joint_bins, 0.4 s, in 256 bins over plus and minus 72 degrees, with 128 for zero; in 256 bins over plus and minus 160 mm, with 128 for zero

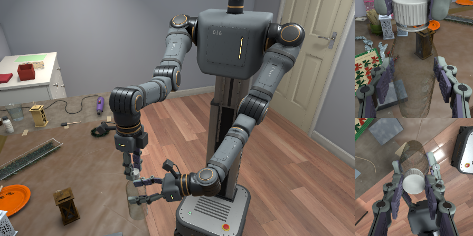R joints 60 -11 46 -6 -107 94, 656 -111 300, 0 0 -100, -100 -7 0, 30. L joints 39 -12 37 70 -58 -96, 655 -110 210, 33 -91 -26, -94 -34 1, 56. Torso joints 812. Camera 1093 231 807, -78 -36 -52, -42 91 0

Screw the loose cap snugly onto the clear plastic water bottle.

129 128 126 128 129 149 0 128 128 128 128 128 128 127 128
